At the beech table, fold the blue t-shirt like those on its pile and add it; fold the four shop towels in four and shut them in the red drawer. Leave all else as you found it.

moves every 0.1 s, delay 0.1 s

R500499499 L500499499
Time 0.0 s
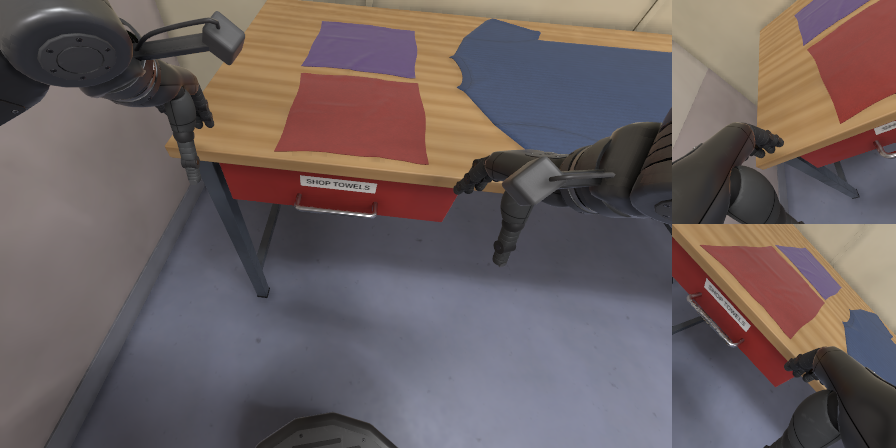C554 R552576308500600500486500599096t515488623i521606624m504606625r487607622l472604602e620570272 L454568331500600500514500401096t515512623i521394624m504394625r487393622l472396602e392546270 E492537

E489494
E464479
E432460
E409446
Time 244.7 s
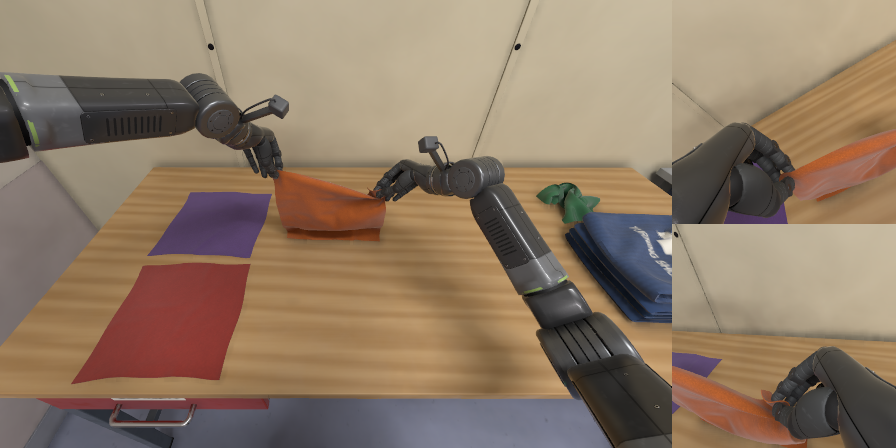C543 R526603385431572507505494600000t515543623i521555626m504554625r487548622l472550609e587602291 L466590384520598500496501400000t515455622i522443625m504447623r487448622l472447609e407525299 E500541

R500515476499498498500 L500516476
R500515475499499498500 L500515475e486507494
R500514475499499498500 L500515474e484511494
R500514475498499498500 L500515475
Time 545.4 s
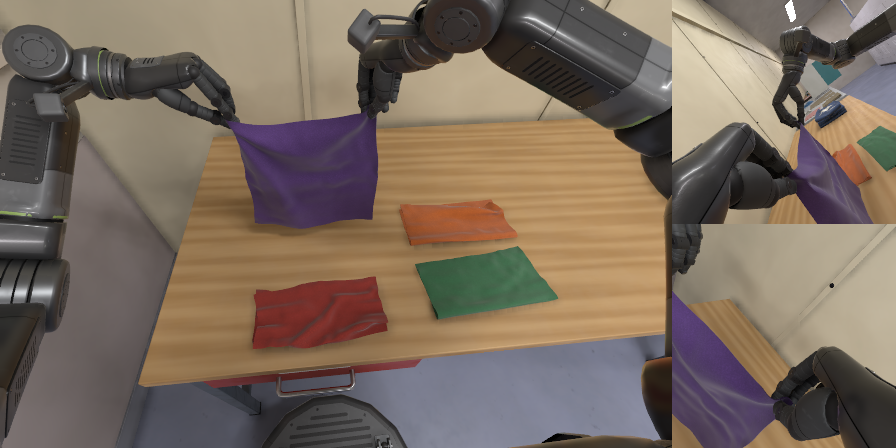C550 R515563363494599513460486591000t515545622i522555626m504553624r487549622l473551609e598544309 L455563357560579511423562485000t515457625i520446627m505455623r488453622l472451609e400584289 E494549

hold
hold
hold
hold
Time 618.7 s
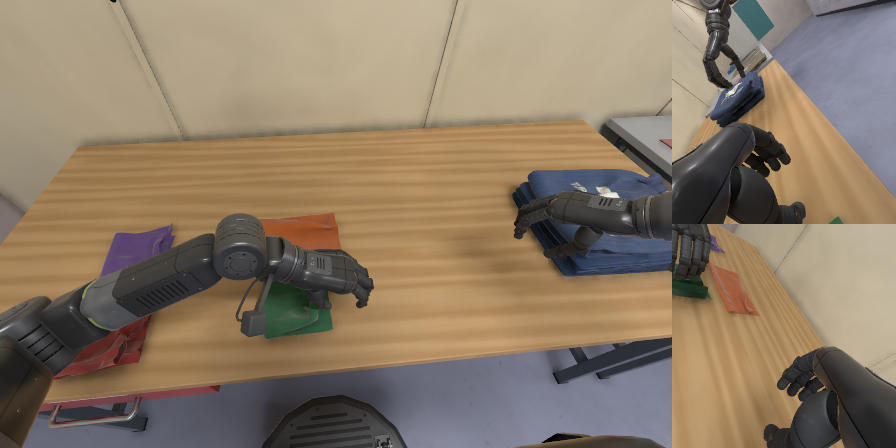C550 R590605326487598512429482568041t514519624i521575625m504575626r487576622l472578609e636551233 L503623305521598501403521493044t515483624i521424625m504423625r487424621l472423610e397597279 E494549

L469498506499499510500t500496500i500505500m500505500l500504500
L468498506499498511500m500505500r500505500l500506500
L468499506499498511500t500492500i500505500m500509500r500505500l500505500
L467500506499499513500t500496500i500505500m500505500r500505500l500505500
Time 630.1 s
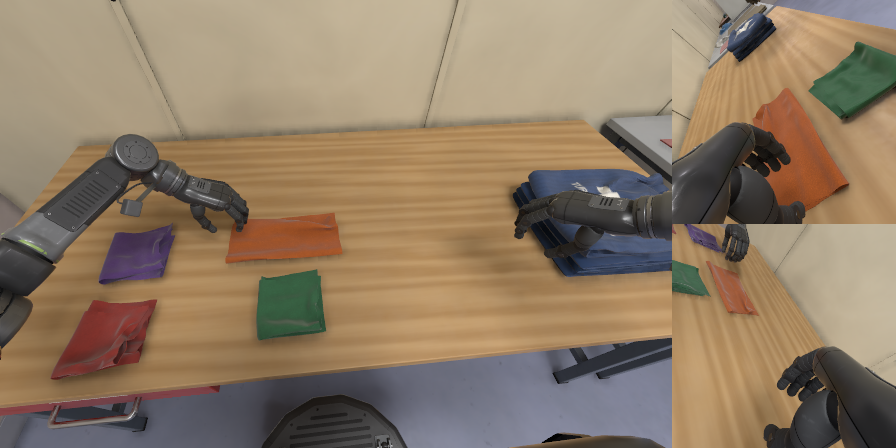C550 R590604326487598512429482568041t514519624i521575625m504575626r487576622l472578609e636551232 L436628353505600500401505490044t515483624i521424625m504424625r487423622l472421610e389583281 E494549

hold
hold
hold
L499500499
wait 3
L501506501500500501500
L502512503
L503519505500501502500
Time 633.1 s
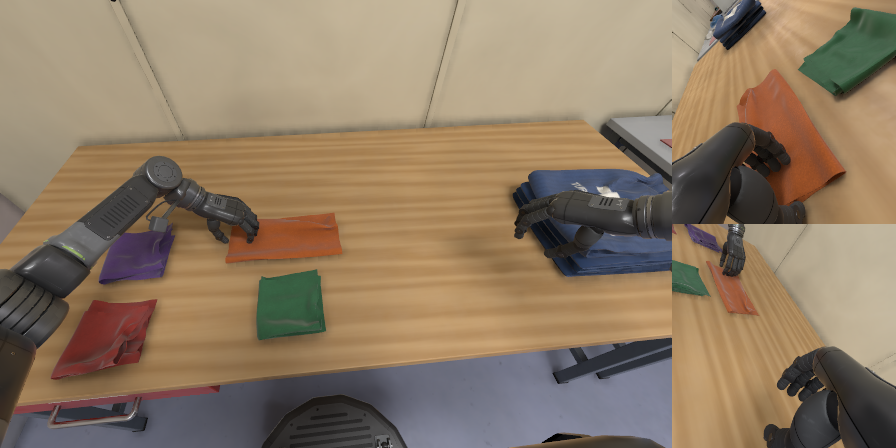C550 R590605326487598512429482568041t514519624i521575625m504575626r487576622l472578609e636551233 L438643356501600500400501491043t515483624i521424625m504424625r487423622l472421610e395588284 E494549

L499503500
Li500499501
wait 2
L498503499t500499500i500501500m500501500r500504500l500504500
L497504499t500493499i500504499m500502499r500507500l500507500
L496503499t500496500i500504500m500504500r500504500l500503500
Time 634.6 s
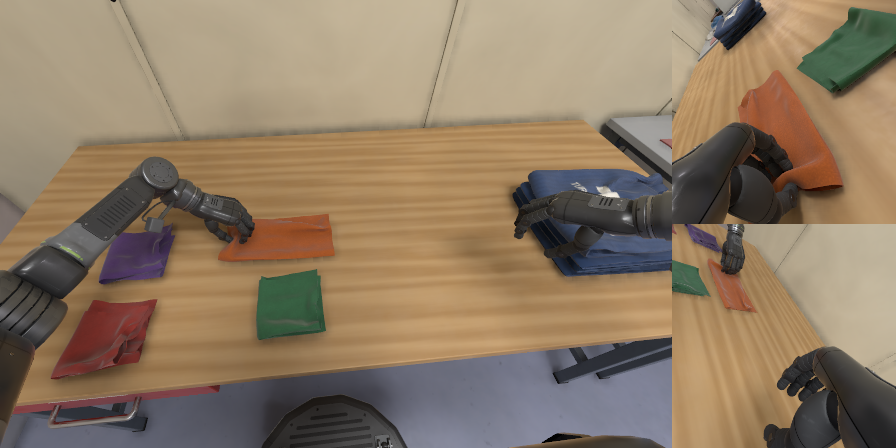C550 R590604326487598512429482568041t514519624i521575625m504575626r487576622l472578609e636551233 L436644356502600500400502491014t516463621i521435624m504432624r487433622l472430610e395588284 E494549

L495502499t500495499i500506499m500504500r500504500l500504500
L495503499t500495499i499506499m500504500r500504500l500504500
L495504500t500494498i499507498m500504499r500504500l500504500
L495504500t500493498i499508498
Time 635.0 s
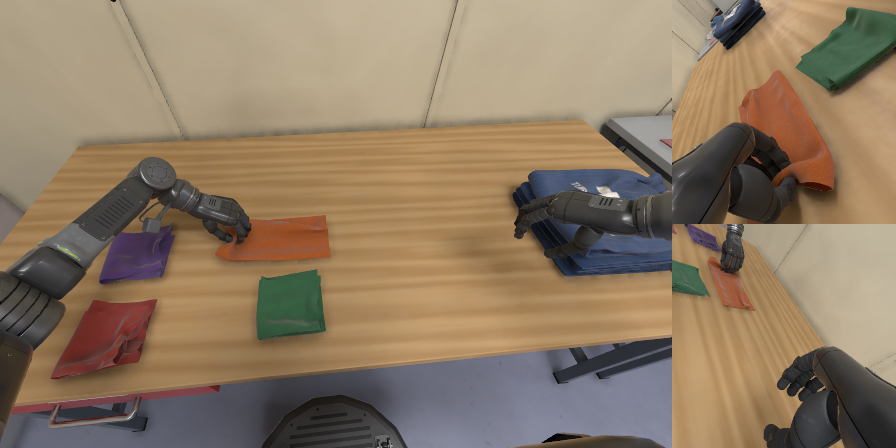C550 R590604326487598512429482568041t514519624i521575625m504575626r487576622l472578609e636551233 L435644356502600500400502491003t517457619i521439624m504438623r487437622l472435610e394588283 E494549

L495504500i500508498m500503500r500503500l501503500
L494504499t500493498m500503500
L494504499i500509498r500502500l500502500
L494504499t500492497i500510497m500504499r500502500l500502500
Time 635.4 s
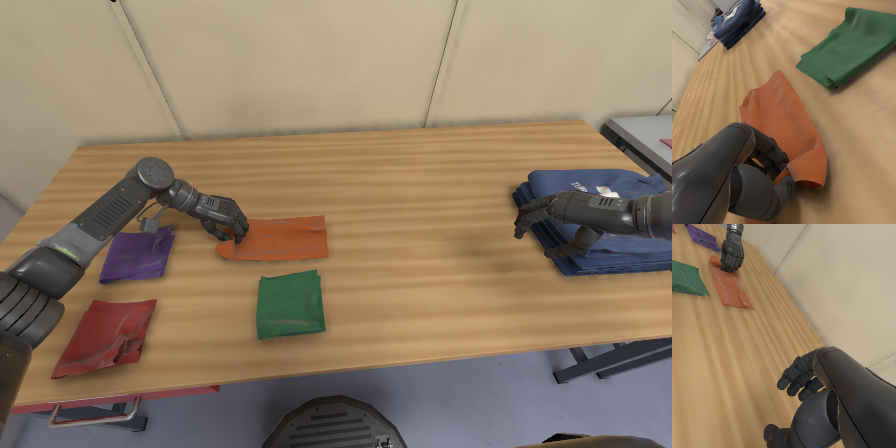C550 R590605326487598512429482568041t514519624i521575625m504575626r487576622l472578609e636551233 L434644356502600500400502491001t517455620i521439624m504440624r487441622l473439610e394588283 E494549

L495504499l500502500
L495504499t500491496i500511497r500502500
Lm500504499l500501500
Ll500501500
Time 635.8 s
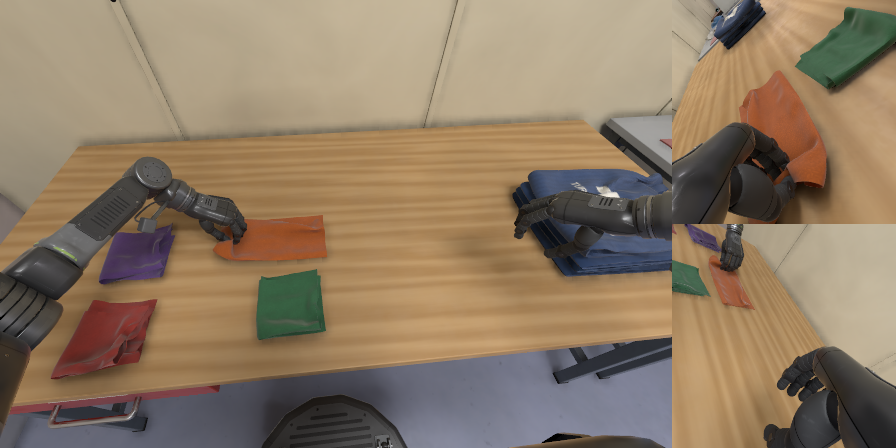C550 R590604326487598512429482568041t514519624i521575625m504575626r487576622l472578609e636551233 L433644356502600500400502491000t518456620i521440624m504441624r487443622l473441610e394588283 E494549

Lt500490496r500501500
Li499511497l500501500
Lm501504499
Lt500489496i499512496r500501500l500501500
Ll500501500
Lt500488495m500505498r500502500l500502500
L497504500i499513496
L497500500
L498495500t500488495
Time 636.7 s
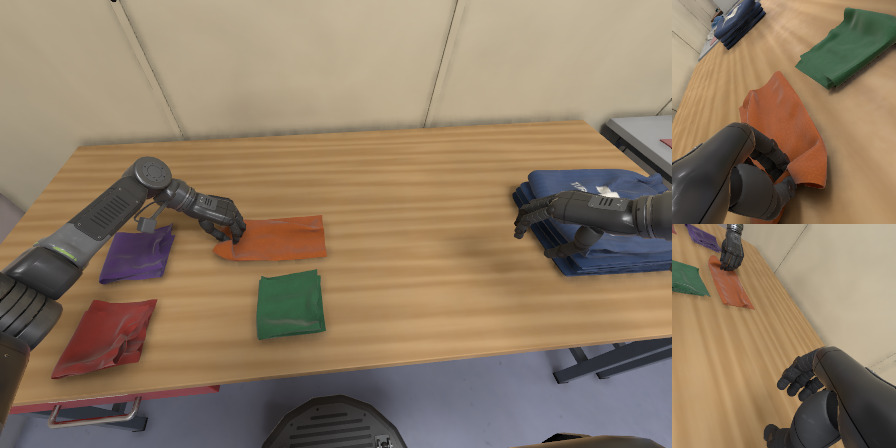C550 R590604326487598512429482568041t514519624i521575625m504575626r487576622l472578609e636551233 L433643356502600500400502491000t518456621i521440625m504442624r487446622l472444610e394588283 E494549

L499489500t500487495
L501485500m500505498r500501500l500501500
L503483500500500501500i500513495
L504484500
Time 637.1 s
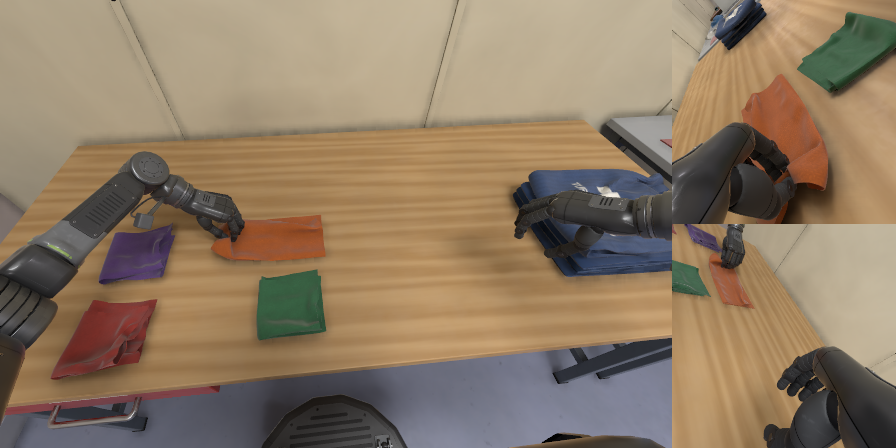C550 R590604326487598512429482568041t514519624i521575625m504575626r487576622l472578609e636551232 L433640356501600500400501491000t517456621i520441626m504443624r487447622l472445610e393586282 E494549

L506485500500500503500t500486494i500514495
L507487500500500504500
L507489500
L505493500499500502500m501506498
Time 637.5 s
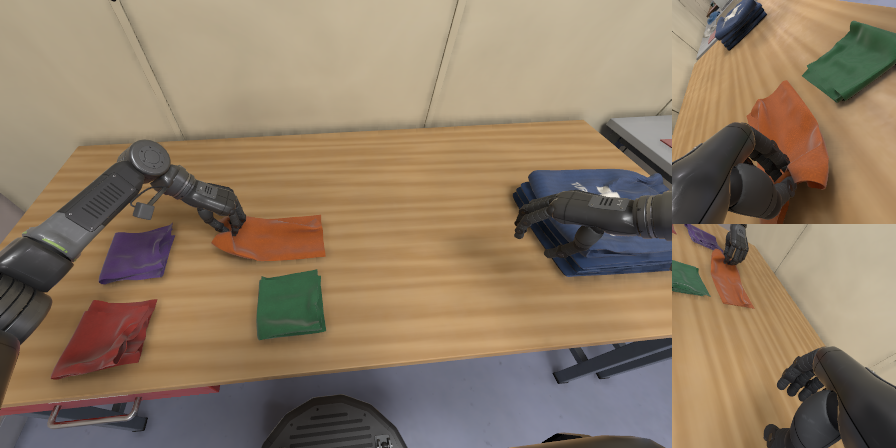C550 R590604326487598512429482568041t514519624i521575625m504575626r487576622l472578609e636551232 L435634356497600500400497491000t517456622i521441626m504443625r487447622l472445610e392584284 E494549

L502496500
Lr500501500
Ll500501500
hold
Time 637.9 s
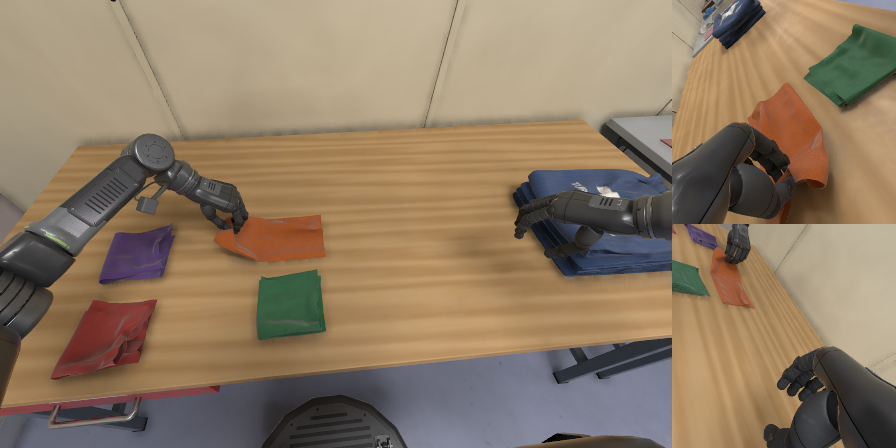C550 R590604326487598512429482568041t514519624i521575625m504575626r487576622l472578609e636551232 L437632356495600499401495491000t518456622i521441626m504443625r487448622l472445610e393583284 E494549

hold
L500498500
L501497500
L503495500500501501500
L505493500500501502500
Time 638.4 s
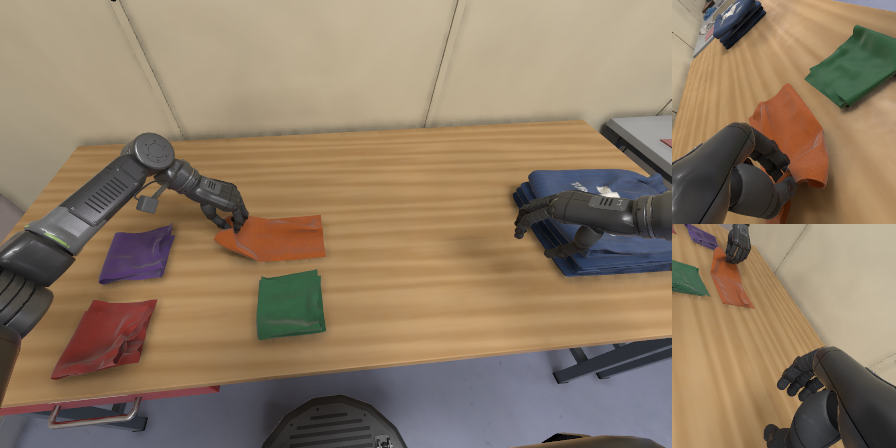C550 R590604326487598512429482568041t514519624i521575625m504575626r487576622l472578609e636551232 L437632356495600499401495491000t518456622i521441626m504443625r487448622l472446610e393583285 E494549

L507491500500500503500
L509490500500500504500
L512488501500500504500
L515487501500500505500
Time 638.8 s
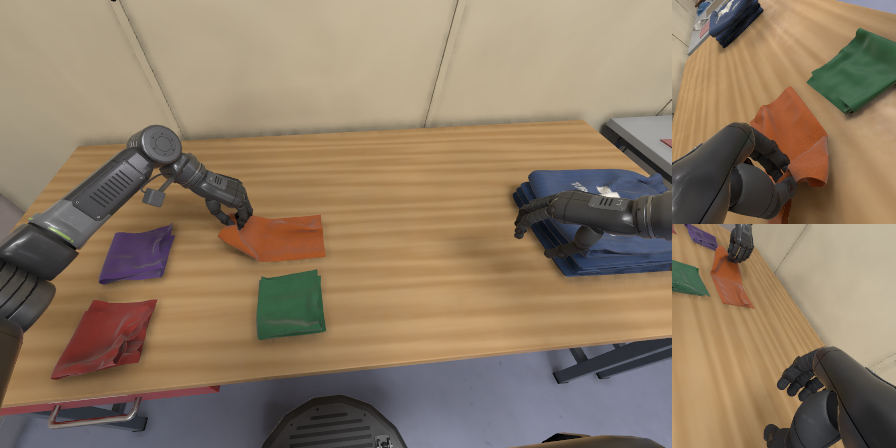C550 R590604326487598512429482568041t514519624i521575625m504575626r487576622l472578609e636551232 L440628356491600499401491492000t518456622i521441626m504443625r487448622l472446610e394582286 E494549

L518488501500500506500
L520488502500500507500
L521489502499500508500e513488514
L522490501499500508500
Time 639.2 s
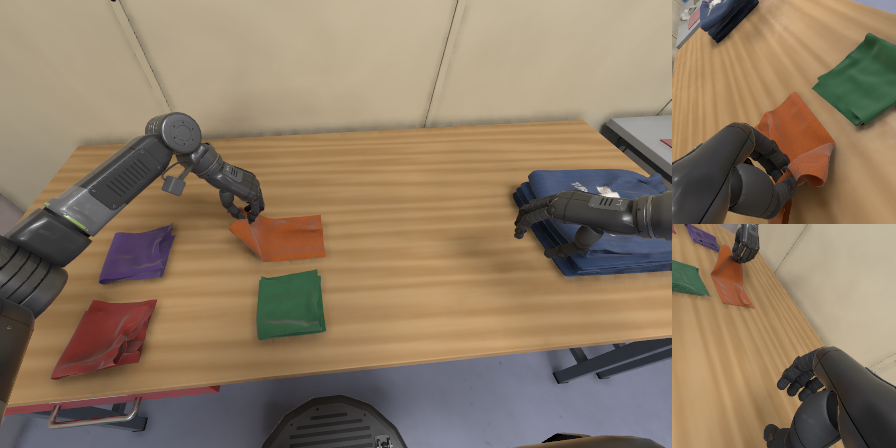C550 R590605326487598512429482568041t514519624i521575625m504575626r487576622l472578609e636551232 L448624357482598499402482492000t518456622i521441626m504443625r487448622l472446610e397579290 E494549

L523492501500500508500
L523495501500500508500
L524497501500500508500
L523501500499500509500
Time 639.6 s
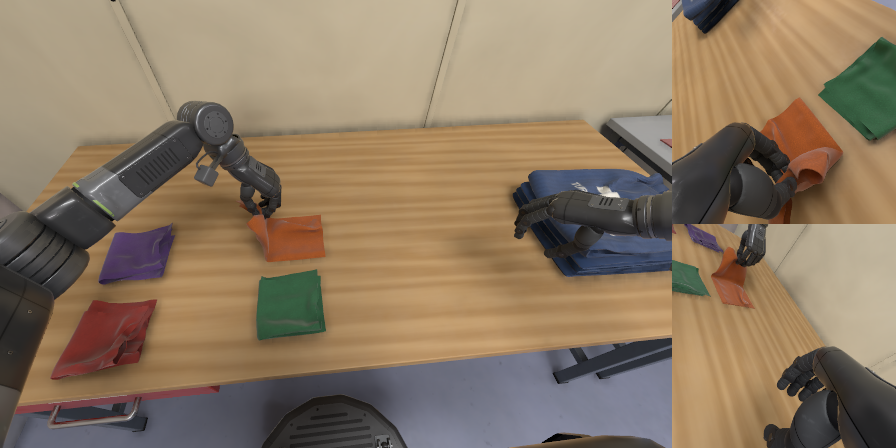C550 R590604326487598512429482568041t514519624i521575625m504575626r487576622l472578609e636551232 L457621358471596498405471492000t518456622i521441626m504444625r487448622l472446610e404575296 E494549

L524503500499500509500
L524505499499500509500
L524508498500500509500
L522509499500500509500
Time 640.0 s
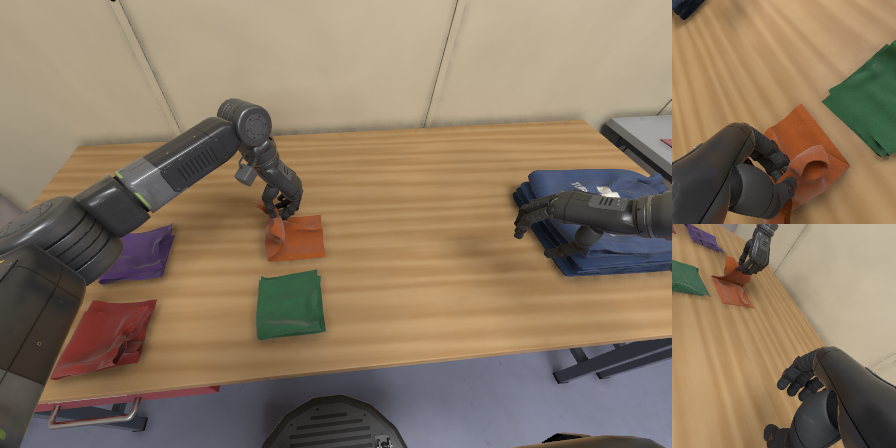C550 R590605326487598512429482568041t514519624i521575625m504575626r487576622l472578609e636551232 L466623358459591496409459492000t518456622i521441626m504444625r487448622l472446610e414573301 E494549

L520510500500500510500
L519511501499500510500
L518514501499500509500
L516517501500500509500
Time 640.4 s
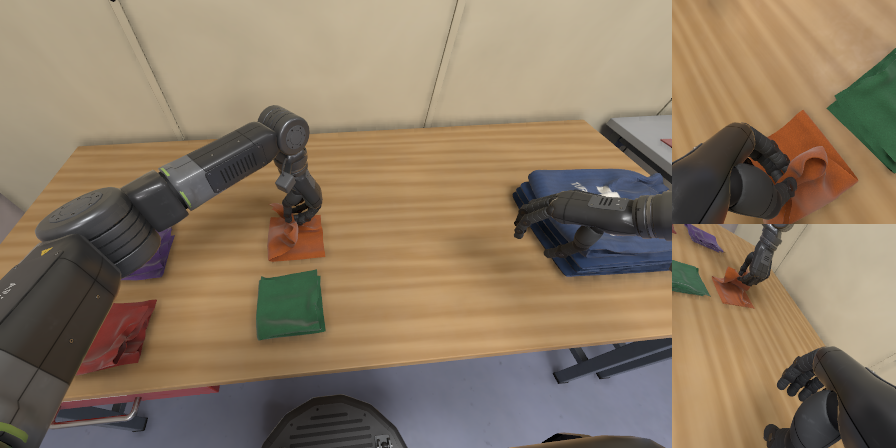C550 R590605326487598512429482568041t514519624i521575625m504575626r487576622l472578609e636551232 L474627358446584495416446493000t518456622i521441626m504444625r487448622l472446610e425573305 E494549

L514518500500500509500
L512518500500500508500
L509516500500500507500
L507514500500501506500
